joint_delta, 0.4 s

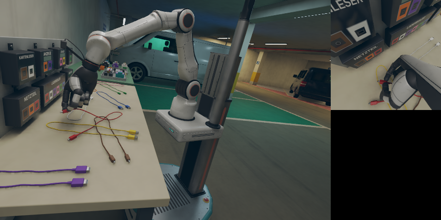R joints -6 17 104 -18 48 81, 676 92 916, 19 57 -80, 26 -81 -52, 0, tips 24 51 154, 27 78 157, 10 64 89, -14 62 79, -31 60 72. Torso joints 448. Base. Camera 690 812 1210, -50 -81 -31, -86 47 18

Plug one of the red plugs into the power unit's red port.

R438562411226661774500t503518491i503482488m500500500r500500500l500500500 B500500500
